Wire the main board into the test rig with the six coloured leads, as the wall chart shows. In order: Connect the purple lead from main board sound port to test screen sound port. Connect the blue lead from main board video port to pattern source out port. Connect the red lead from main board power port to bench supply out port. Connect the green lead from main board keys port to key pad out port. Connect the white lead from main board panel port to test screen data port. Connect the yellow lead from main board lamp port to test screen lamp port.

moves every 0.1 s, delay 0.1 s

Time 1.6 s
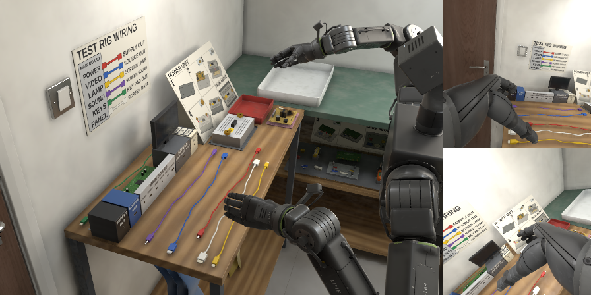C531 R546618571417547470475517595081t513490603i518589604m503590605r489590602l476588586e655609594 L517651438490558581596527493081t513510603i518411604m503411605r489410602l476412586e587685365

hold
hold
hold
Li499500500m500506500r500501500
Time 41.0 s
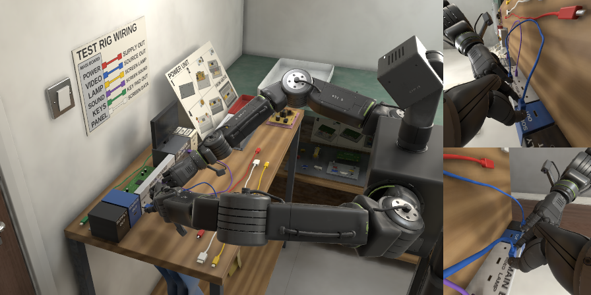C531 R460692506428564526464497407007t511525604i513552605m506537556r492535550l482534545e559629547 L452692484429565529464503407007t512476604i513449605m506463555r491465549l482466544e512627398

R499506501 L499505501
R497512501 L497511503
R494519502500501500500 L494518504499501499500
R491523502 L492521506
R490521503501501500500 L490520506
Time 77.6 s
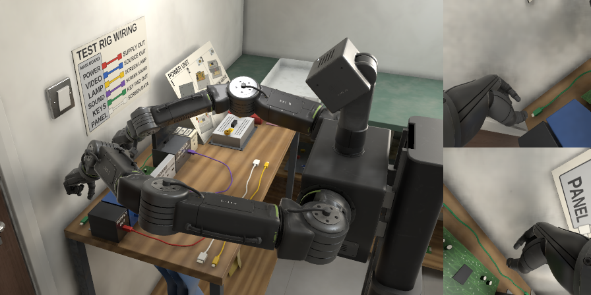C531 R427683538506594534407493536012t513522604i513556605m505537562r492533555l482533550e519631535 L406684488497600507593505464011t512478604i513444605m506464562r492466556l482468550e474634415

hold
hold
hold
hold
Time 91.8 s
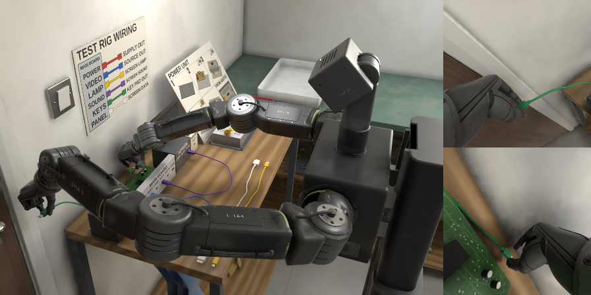C531 R425705552506593537403496525011t513523604i512555605m505537563r492534556l482533551e519646536 L394667451498600504594503465003t512473605i513452606m506462552r491464547l482465543e476628393

R502509500
R502506500
R502504500
R502503500
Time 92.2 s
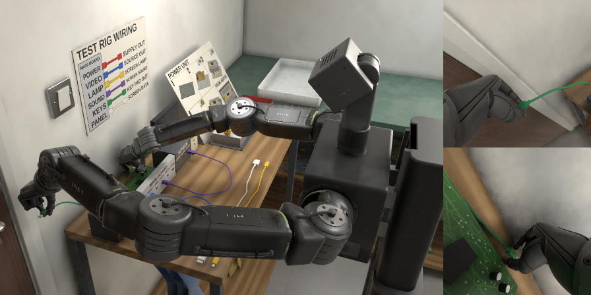C531 R425708552505592538403496525011t513523604i512555605m505537563r492534556l482533551e519648536 L394667451498600504594503465003t512473605i513452606m506462552r491464547l482465543e476628393

hold
hold
hold
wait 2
Rt501500501
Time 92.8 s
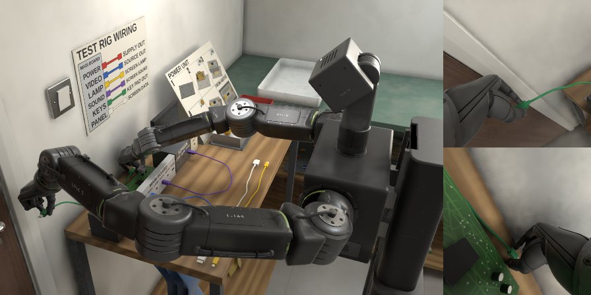C531 R425708552505592538403496525011t512523605i512555605m505537563r492534556l482533551e519648535 L395667451498600504594503465003t512473605i513452606m506462552r491464547l482465543e476628393

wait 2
Rt501502500i500499500
Rt500506500i500496501
hold
Rt501507500i501495500
Rt501507500i501492500
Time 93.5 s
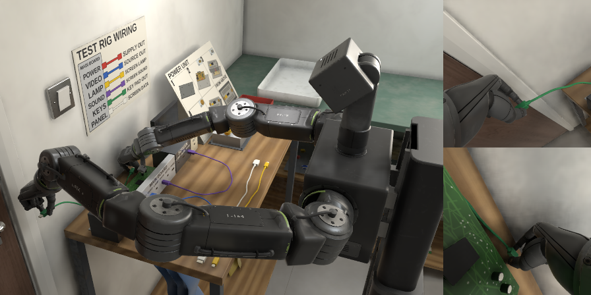C531 R425708552505592538403496525005t511527605i513552606m505537563r492534556l482533551e519648535 L395667451498600504594503465003t512473605i513452606m506462552r491464547l482465543e476628393

R502501501t502507499
Rt502505498i501496498
Rt502510497i501491496m500500498r500500498l500500498
Rt503515495i502487494m500500497
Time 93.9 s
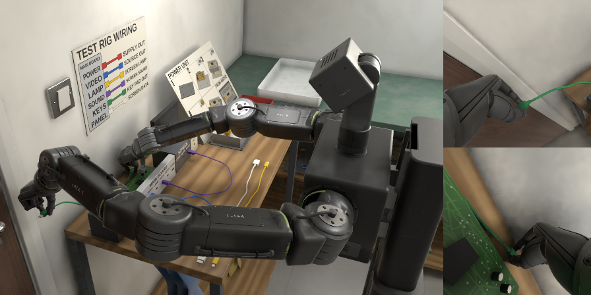C531 R425708552505592538403495525003t511528605i513549606m505537562r492534556l482533550e519648535 L395667451498600504594503465003t512473605i513452606m506462552r491464547l482465543e476628393

Rt503516495r500500497l501500498
Ri502487495m500500497l501500498
Rr500500498
Rm500500497r500500498l500500498 Lt504487496
hold
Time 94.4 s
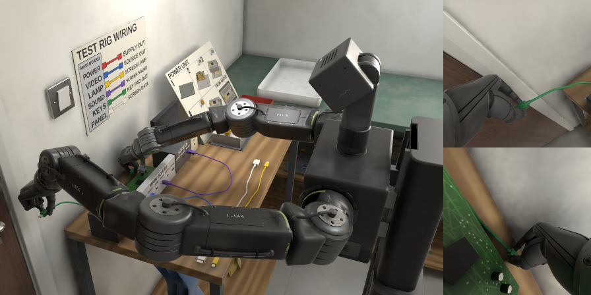C531 R425708552505592538403496525002t511528605i513549606m505537559r492534553l483533547e519648535 L395667451498600504594503465003t512473605i513452606m506462552r491464547l482465543e476628393

Rm500500497r499500498l500500498
hold
Rm500500498r500500498l500501498 Lt500486496
R502498500m500500498r500501498
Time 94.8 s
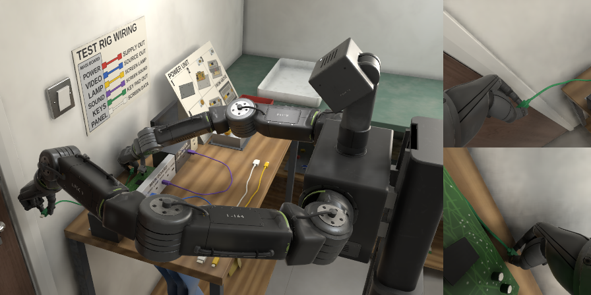C531 R425708552505592538403496525002t511528605i513549606m505537555r491534550l482533545e519648535 L395667451498600504594503465003t515473605i513453606m506462552r491464547l482465543e476628393

R502495500 L502498500
R502487500t503514496i502489496m500501498r500501498l500501499
R503479499t502510497i501493497l500501499 L502496500
R503468498500501500500t502508498i501494498m500501500r500501499e501481504 L502495499
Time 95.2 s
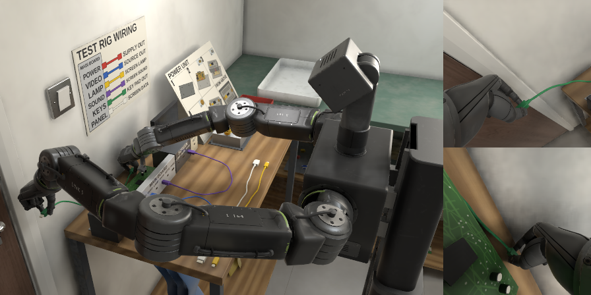C531 R425708552505593538403496525002t511529605i513549606m505537554r492535548l482534544e519648536 L394667451498600504594503465003t514473605i513453606m506462552r491464547l482465543e476628393

R504460498500502500500i501493498m500499501r500501501l500500501e501476502 L501493498
R504449496500505500500m500499502r500500501e501472499 L501492496
R506441495499507500500r500500501e501468498 L500490495
R508434494499508501500 L501488493
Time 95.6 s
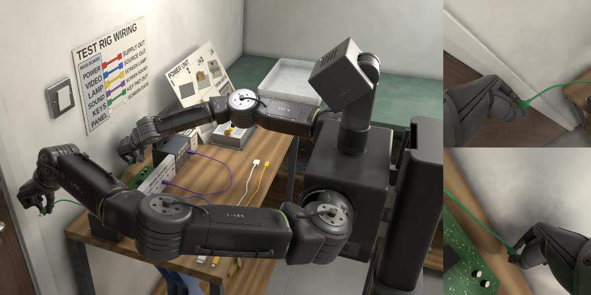C531 R425697552506592538404495527002t512529605i513550606m505537554r492536548l482535544e519640538 L394666451498600504594503465003t514473605i513453606m506462552r491464547l482465543e476627393

R510431494500507500500t501509497i501490497 L501485491
R513430493500506500500t501510497i502489497 L501482489
R516431493t501512496i502488496m500500499r500500499l500500499 L502480488t500486495
R524436491t501513496i502487495e516462508 L508480486
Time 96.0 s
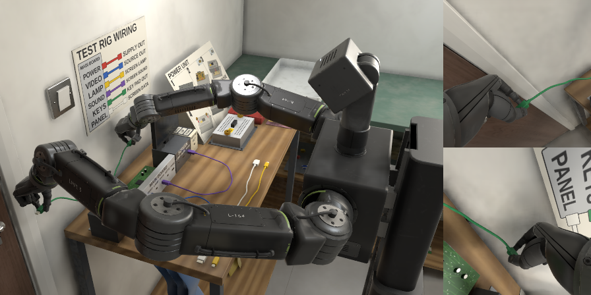C531 R428673550508593537406495535002t512529605i513550606m505537555r492535549l482535544e522626539 L394661448498600504594503465003t514473605i513453606m506462552r491464547l482465543e477626392

R533443488500501500500t501514495i502486494m500501498r500501499 L516480483
R546460484t502515495i503486495e531458522 L530487480
R555480481r499501499e536460524 L543496479
R556499482l500501499e535464520 L548505480
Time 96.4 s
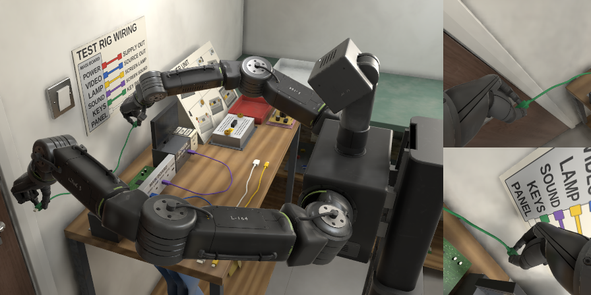C531 R438657546508593537407494536002t511529605i514550606m505538553r492536548l481535543e531613545 L399656442498600504594503465003t513473605i513452606m506462552r491464547l482465543e480624382

R551510484e529474516 L546511483
R539513488e520485511 L536512488
R527512492 L526510492
R516508496 L516506496
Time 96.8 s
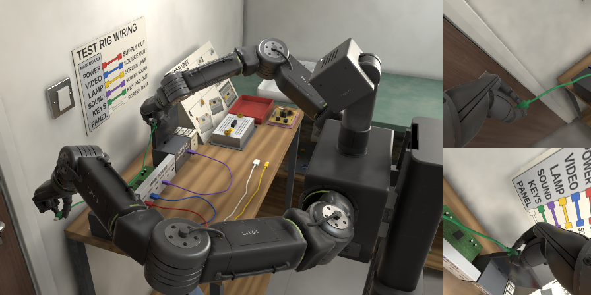C531 R451658541508592537407493536002t511530605i515550606m505538553r491536547l481536543e538606549 L411658437497600504594504465003t513473605i513452606m506462552r491464547l482465543e484624371

Rt504512496i500487495
Rt503508498i499491497
Rt503507498i499493497m500499501r500499501l501499501
R502500500i501493498m500499502 L502499500
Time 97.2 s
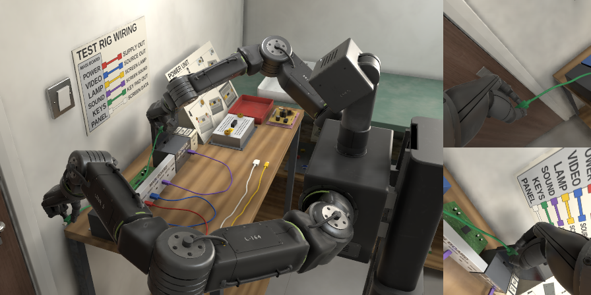C531 R455660540509593537407495536003t512529605i513550606m505538553r491536547l481536543e540606550 L415660436498600504594503465003t513473605i513452606m506462552r491464547l482465543e486625368

Rr500499502l501499502
hold
hold
hold
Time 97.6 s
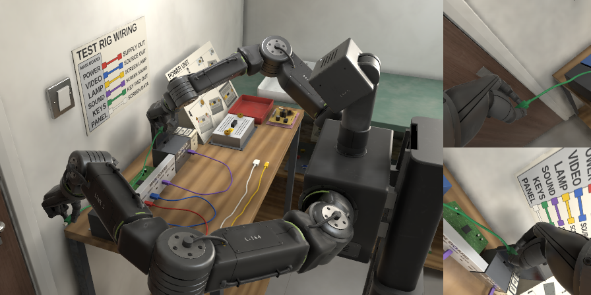C531 R455660540509593537407495536002t513529605i513550606m505537555r491535549l482534545e540606550 L415660436498600504594503465003t513473605i513452606m506462552r491464547l482465543e486625368

hold
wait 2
Rt500507498i501491497m500500501
Lt500487496i503515494 B499498500
B493492500
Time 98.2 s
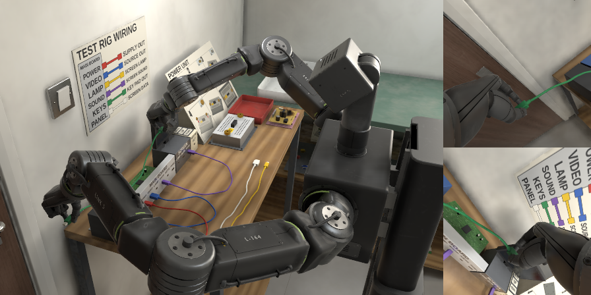C531 R455660540509593537407495536002t512529605i513550606m505537555r491535549l482534545e540606550 L415660436498600504594503465003t513473605i513452606m506462552r491464547l482465543e486625368

B485483500
B476472500
Lt503487496 B468463500
B462457499
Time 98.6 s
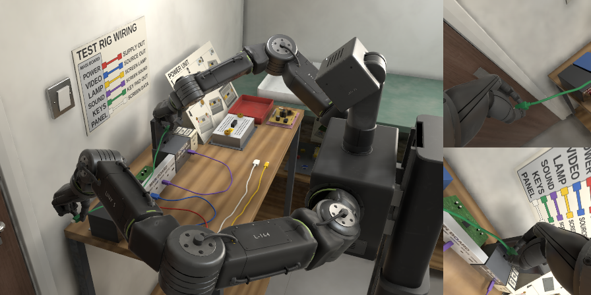C531 R464660545509593537407495536002t512529605i513550606m505537556r491535549l482534545e553606557 L424660441499600504594503465002t510472604i516453606m506462552r491464547l482465543e498625374

Lt505487496 B459453499
B458451500
B459452500
B462456499
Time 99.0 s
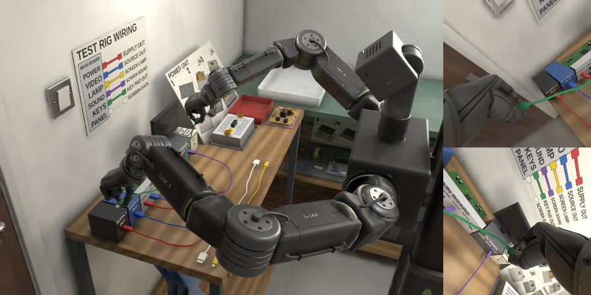C531 R488660557509593537407495536002t512529605i513550606m505537556r491535549l482534545e576606569 L448660454498600504594503465003t512473605i516453606m506462552r491464547l482465543e521625387

B467463499
B474471500
B483480500
Rt499508498 Lt505487496
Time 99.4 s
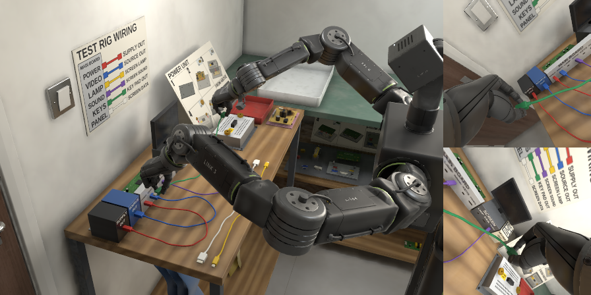C531 R506660567509593536407495536002t512529605i513550606m505537556r491535549l482534545e591606577 L465659463498600504594503465003t512473605i516453606m506462552r491464547l482465543e536625395

hold
hold
hold
hold
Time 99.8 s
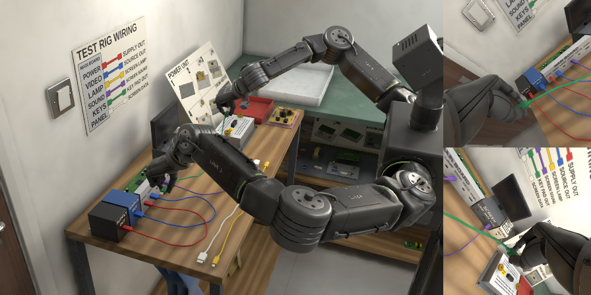C531 R506661567509593537407495536002t510529605i513550606m505537556r491535549l482534545e591606577 L465661463499600504594503465003t514473605i516453606m506462552r491464547l482465543e536625395

hold
hold
hold
Rt502508498
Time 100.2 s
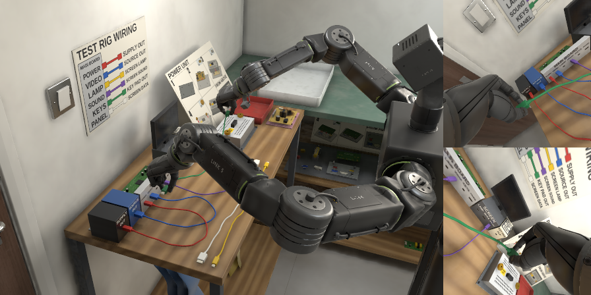C531 R507660567509593536407495536002t510529605i513550606m505537556r491535549l482534545e591606577 L466660464498600504594503465003t515473605i516453606m506462552r491464547l482465543e536625395

hold
hold
hold
hold
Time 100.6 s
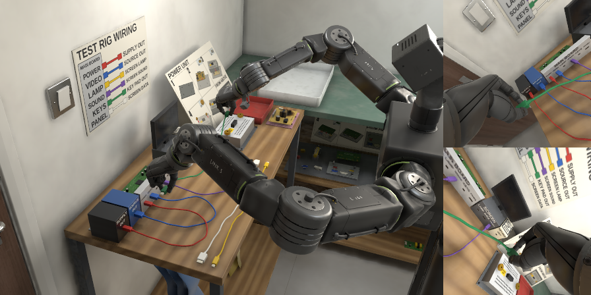C531 R507660567509593537407495536002t511528605i513550606m505537556r491535549l482534545e591606577 L466660463498600504594503465003t515473605i516453606m506462552r491464547l482465543e536625395

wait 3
R502503501500498500500 L502503501500502500500
R502509503500495500500 L503508503500505500500
R503517505500491500500 L504517505500509500500
R504524507500487500500 L505524507500513500500
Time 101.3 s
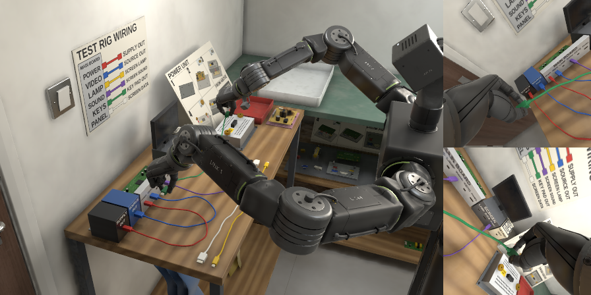C531 R507662567508593537406495534002t511528605i513550606m505537556r491535549l482534545e592607579 L466661464499600504593503462003t515473605i516453606m506462552r491464547l482465543e536626395

R505532510500483500500 L506533509500518500500
R505539512500479500500 L507540511500521501500
R506545514500477501500e512524524 L508545512500523500500
R506548515499476501500t502510497i501491497e514532527 L509549513501524500500
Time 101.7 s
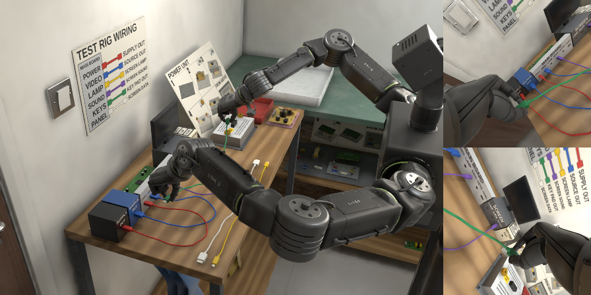C531 R507672570502592538401495516002t511528605i513550606m505537556r491535549l482534545e595613586 L467672467499600504584503446003t515473605i516453606m506462552r491464547l482465543e535632394

R507552516499476501500t503511497i502490497m500500499e514538527 L509552515501524500500
R507555517499477500500t503512496i502489496m500500498r500501499l500500499 L509555515501524500500
R506555515500482500500t502513496i502487496r500501498 L508554513501519501500
R505552511500487500500t502514495i502486495m500501498 L507551509501514501500e494521509
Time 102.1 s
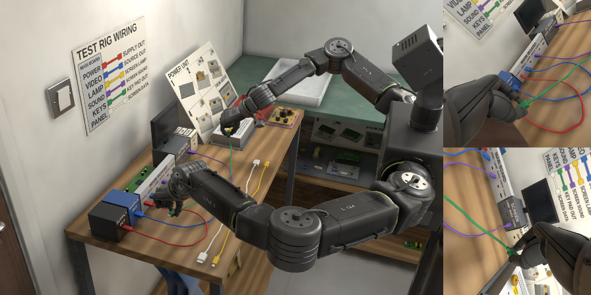C531 R508688575492593537401495491002t512529605i514550606m506537554r491536549l482534544e600624593 L470688471501600504567503426003t515473605i516453606m506462552r491464547l482465543e534640396

R503545506500492500500t502515495l500501499 L505544505
R502538503t502511497i502489496 L503537502500504500500
R502529501t501507498i501492497 L502530501
R502523500m500499502r500499501l501499501 L502523500
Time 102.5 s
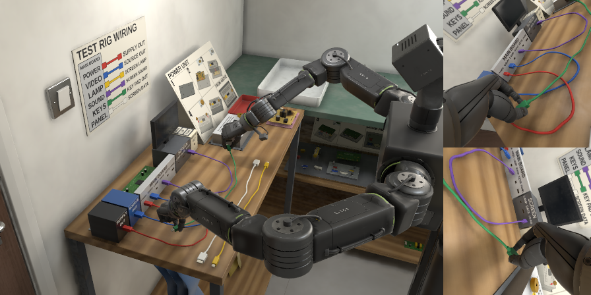C531 R509702577489593536402495482002t511529605i513549606m506538553r491536547l481535543e599632595 L471702473501600505560504420003t515473605i516453606m506462552r491464547l482465543e533644398

R502516499 L501516500
R502511499i501493498m500499502r500499502 L501510500
R501507499500500501500 L501506500
hold
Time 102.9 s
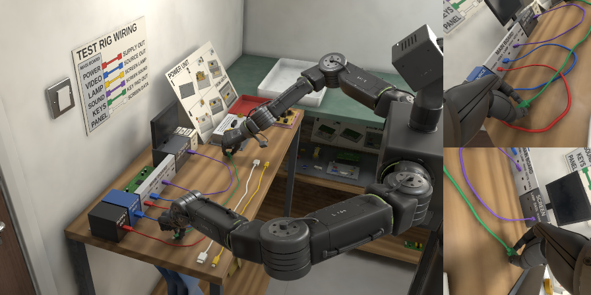C531 R509707577489593536402495481002t511528605i513550606m506537555r491535549l482534544e598634595 L471707473501600505560503420003t515473605i516453606m506462552r491464547l482465543e532646398

hold
hold
L501500500
hold
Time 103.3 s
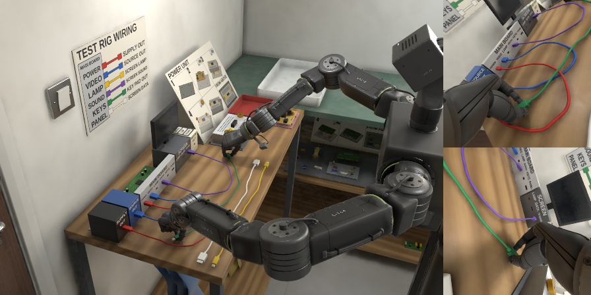C531 R509708577488593536402494481002t511529605i513550606m506537555r491535549l482534544e598635595 L471708473501600505560503420003t515473605i516453606m506462552r491464547l482465543e532647398

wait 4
L501501499
hold
hold
Rt501506498i501494498l500500501 Lt500490497i500511496
Rt500502500i500498500l500500501 Lt500497499i500504499
Rt500499500i500501500l500500499 Lt500501500i500499500
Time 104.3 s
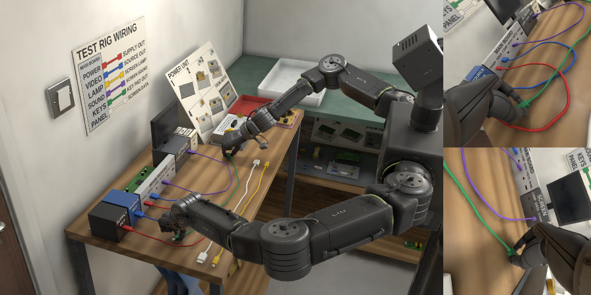C531 R509708577488593536402494481002t511529605i513550606m506537555r491535549l482534544e598635595 L471708473501600505560503420003t515473605i515453606m506462552r491464547l482465543e532647398

R501500500t500498500i500501500l500500499 Lt500502500i501499500
Rt500497500i500501500 Lt500502500i500499500
Rt500497500i499502500 Lt500503500i500498499
Rt501493500i500505499m500500501r500500501l501500501 L501500500t500507500i500493499m500501502r500501501l500500501
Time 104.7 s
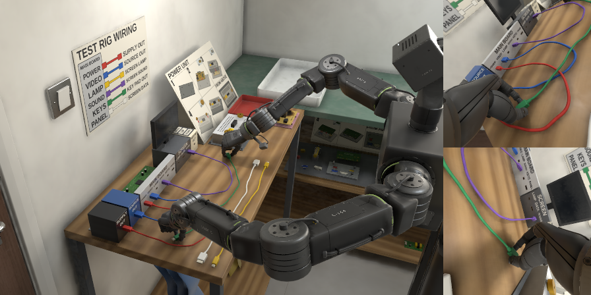C531 R509708577488593536402494481005t511528605i513552606m506537555r491535550l482534544e598635595 L471708473501600505560503420005t515474604i515451606m506462552r491464547l482465543e532647398

Rt502493500m500500504r500499502l500500501 Lt498507500i498491499m500501505r500501504l501502502
Rt502493500i500503499r500499504l501499504 L501500500t497508500i498494500m500502506r500501503l500502504
Rt503495500i500501500m500500504r500499504l500499504 Li498498500m500501506r500502503l500501503
Rm500499503r500500504l500500503 L501500500500500501500t497505500i499501500m500500505r500501504l500500502
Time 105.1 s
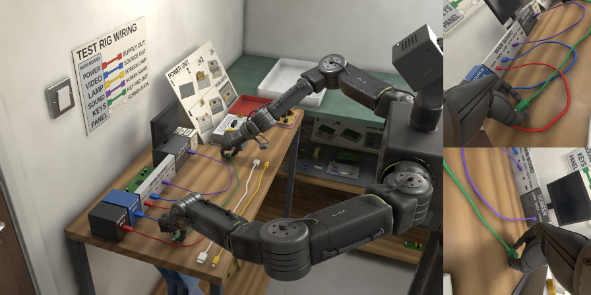C531 R509708577488593536402495481012t511522604i513557605m506537559r491534552l482533547e598635595 L471708473501600505560503420014t514480604i514443605m506464558r491465550l482467546e532647398

R501500500502500500500r500500502l500500501 L502500500498500504500l501500501
R501500499505500501500t503498501m500500502l500500501 L502500500495499507500t497503501r500499503l501500501
R501500499508501502500 L504500501492499512500t497502501m500500501r500500502l500500501
R501501498511501503500 L505501501488499517500l500500501
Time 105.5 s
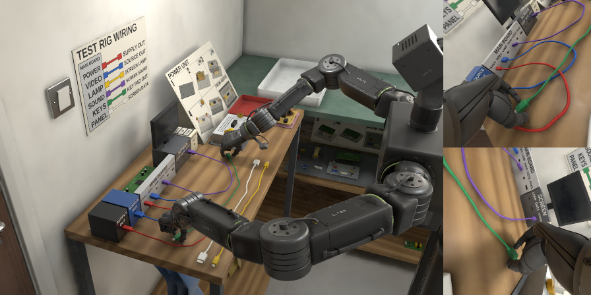C531 R509708577488592537402495481013t512521604i513557605m506536561r491534555l482533549e598635595 L471708473498600503560504420015t513481604i513443605m506463561r492466554l482467547e532646398

R501501498512501503500l501500501 L505501502486499520500t498501501l500500501
R501501498514501503500t502499501e491502494 L505502502485499522500l500500501
R501502498514501503500 L504502502486499522500l500500501
R500502498514501503500 L504503502486499523500l500500501
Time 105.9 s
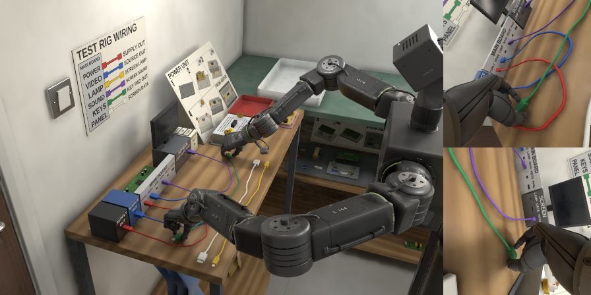C531 R509708577486586548402494481012t513522604i513557605m506536562r491534555l482533550e596636594 L472708473480597489560503420014t512480605i513444605m506464562r492466555l482467549e532644398

R500503498514501503500 L504503502486499523500t500502500
R500503499514501503500t501499500 L504504503485499523500l501500501e495506511
R501503499514501504500e493514496 L504503503485498523500t502502500
R501503499514501504500 L505503503486498522500
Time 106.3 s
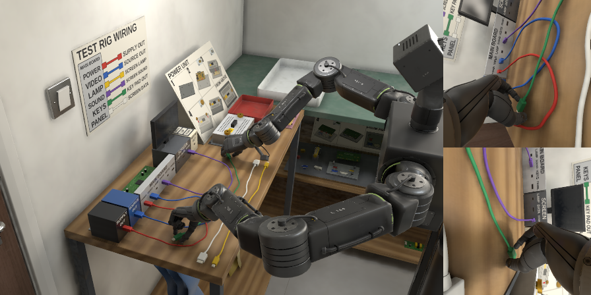C531 R509708577484577562402494482013t513521605i513557605m506536562r491534555l482533550e592637591 L472709473455585472560505420014t510480604i513444605m506464562r492466555l482467550e531646401

R501503500512501503500t501500500 L504503502488499520500t503502500
R501503500511501503500 L504503502489499517500t504502500
R501502500508500502500t502500500 L503502502492499513500t503498500i500501500
R501502500506500502500 L503502501494499509500t503493499i500506499m500500499r500500499l500500499
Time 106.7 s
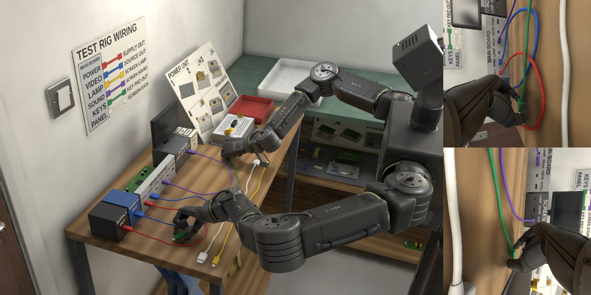C531 R509709577482568571402494482012t512522605i513557605m506536562r491534555l482533550e591640590 L473709473441571462560507420014t510480604i513444605m506464562r492466555l482467550e530648404

Rt503501500 Lt504488498i501510497m500500497r500500497l500500498
L501501501498500503500t503486497i501511497
L501500501t502502501i499495501m499500502r500500501l500500501
Lt502505502i499492502m499500502r500500502
